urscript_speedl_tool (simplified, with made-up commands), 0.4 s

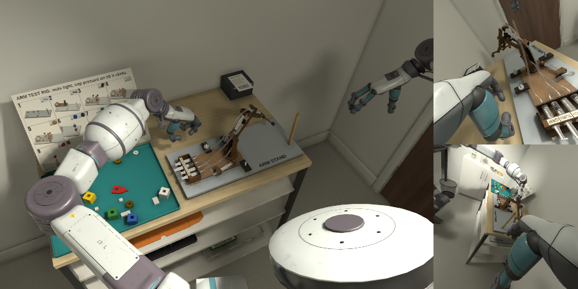R 605 792 903, -1 100 0, -100 -1 -1, 119, tips 21 -14 152, 30 130 154, 6 130 155. L -91 942 881, 4 100 -2, -82 2 -57, 17, tips 24 -32 133, 26 -84 136, 9 -54 93. Base. Camera 1015, 3 75 67, 100 -4 0

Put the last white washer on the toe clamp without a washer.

right: speedl(in_tool([0.000, 0.000, 0.000, 0.00, 0.00, 0.00]), a=5)
right: rq_move(0)
right: set_thumb([0.000, 0.000, 0.000])
right: set_index([0.000, 0.000, 0.000])
right: set_middle([0.000, 0.000, 0.000])
left: speedl(in_tool([-0.099, 0.200, 0.020, -0.02, -0.06, 0.33]), a=5)
left: rq_move(218)
left: set_thumb([0.000, 0.000, 0.000])
left: set_index([0.000, 0.000, 0.000])
left: set_middle([0.000, 0.000, 0.000])
set_base([0.000, 0.000, 0.000])
